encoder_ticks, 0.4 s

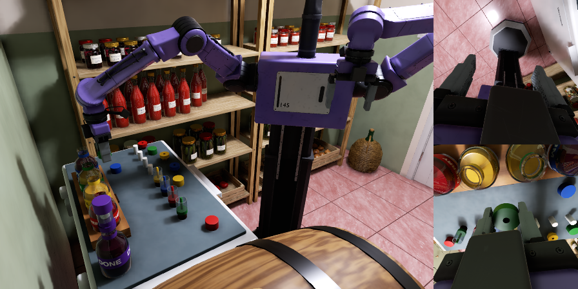R joints 134 21 -49 77 46 -71 3, 422 -634 1052, 0 1 -100, -72 -70 0, 41. L joints 155 39 65 122 -7 -103 101, 321 103 1239, 0 0 -100, 0 -100 0, 94. Torso joints 824. Base. Camera 1154 -123 1522, -87 -16 -47, -18 98 0
3570,2292,1489,2925,2569,1241,2079,41,3813,2496,2785,3438,1970,881,3196,94,824,0,0,2048

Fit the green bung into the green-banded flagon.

3492,2435,1504,2695,2572,1142,2141,20,3814,2498,2784,3439,1970,879,3196,94,824,0,0,2048
